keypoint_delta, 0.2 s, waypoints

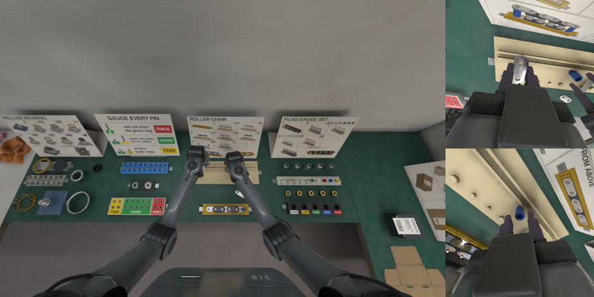R 52 887 212, 0 100 0, 50 0 87, 34. L -121 865 235, 0 100 0, 100 0 -3, 28. Base. Head 0 69. Camera 950, 0 93 36, 100 0 0

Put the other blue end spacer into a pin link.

R500517500 L500500500472499501528499499 B500500500
